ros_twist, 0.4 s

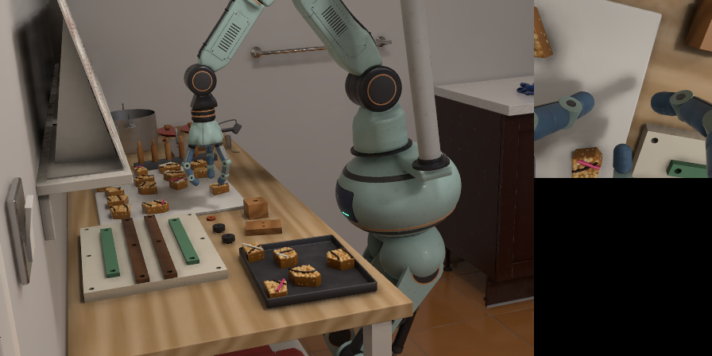R 429 32 939, -1 1 -100, 21 98 1, 56, tips 0 -36 146, 31 18 146, -31 18 147. Base. Camera 566 1704 1418, -16 -95 -28, -98 19 -6

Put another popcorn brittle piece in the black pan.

twist: {linear: {x: 0.118, y: -0.250, z: -0.002}, angular: {x: -0.01, y: -0.01, z: -0.31}}
gripper: {position: 0.056}
thumb: {thumb_x: 0.000, thumb_y: 0.000, thumb_z: 0.000}
index: {index_x: 0.000, index_y: 0.000, index_z: 0.000}
middle: {middle_x: 0.000, middle_y: 0.000, middle_z: 0.000}
cmd_vel: {linear: {x: 0.000, y: 0.000}, angular: {z: 0.000}}
